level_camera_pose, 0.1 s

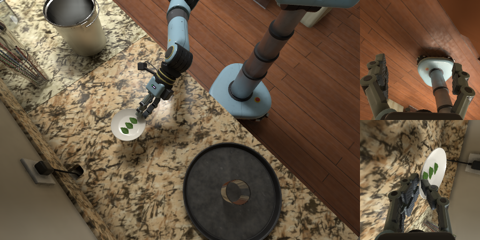R -113 656 253, -56 62 -55, -42 -78 -46, 4. L 743 700 137, 0 100 0, -100 0 5, 104. Camera 773, 3 94 34, 100 -4 0
R472664313444562445458422454004 L686675284500600500400500505104

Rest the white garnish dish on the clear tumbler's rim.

R484662305450562439464422450000
